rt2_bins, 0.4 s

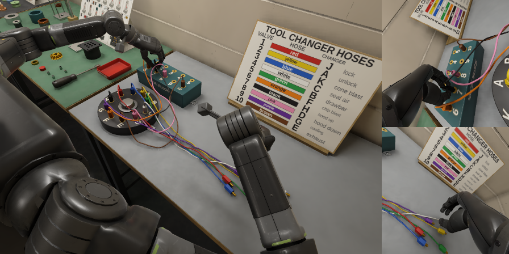R 421 -270 119, 0 0 -100, 100 -3 0, 14, tips 15 33 124, 23 62 126, 6 61 125, -10 40 65, -21 39 59. L 586 251 105, 21 6 -98, -68 72 -10, 7, tips 14 -35 123, 23 -59 125, 5 -55 125, -10 -43 56, -22 -42 51. Base. Camera 17 -406 645, 53 43 -73, 64 -77 0

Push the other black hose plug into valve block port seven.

0 128 128 113 128 128 128 216 128 128 128 128 128 128 128 128 128 128 128 128 128 128 128 128 128 123 128 128 128 255 128 128 128 128 128 128 128 128 128 128 128 128 128 128 128 128 128 128
